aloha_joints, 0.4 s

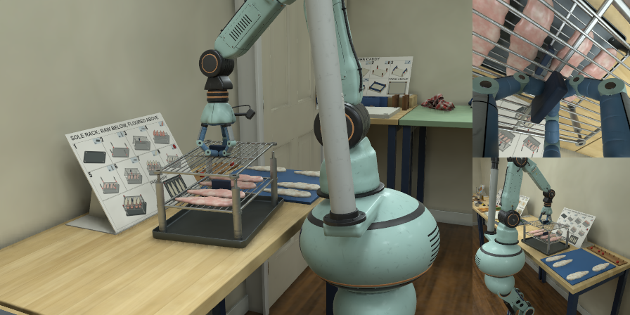R joints -5 -3 131 6 46 -99, 307 47 185, -2 8 -100, -17 98 9, 10, tips 0 -17 131, 10 6 130, -8 6 129. Torso joints 286. Base. Camera -391 1195 495, 48 -85 -23, -88 -48 -4
[-0.084, -0.052, 2.283, 0.104, 0.805, -1.728, 0.07, 0.000, -0.017, 0.131, 0.010, 0.006, 0.130, -0.008, 0.006, 0.129, 0.286, 0.000, 0.000, 0.000]

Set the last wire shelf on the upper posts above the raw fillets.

[-0.055, -0.044, 2.286, 0.162, 0.804, -1.809, 0.00, 0.000, -0.003, 0.120, 0.011, -0.003, 0.128, -0.009, -0.004, 0.126, 0.286, 0.000, 0.000, 0.000]
